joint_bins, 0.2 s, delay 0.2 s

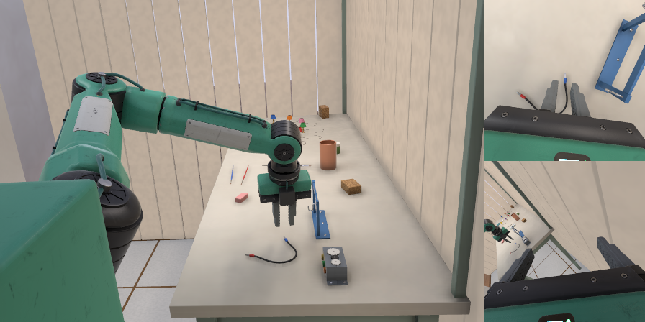R joints 47 22 -22 128 -113 79 24, 525 -33 1087, 41 84 -36, 79 -52 -31, 110. L joints 58 114 -75 108 83 -74 -81, 295 726 860, -4 24 -97, 99 16 0, 22. Torso joints 536. Camera 308 -167 1315, -10 94 -32, 99 8 -8

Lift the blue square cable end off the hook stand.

128 128 128 128 128 128 128 255 127 127 127 127 127 130 129 51 128
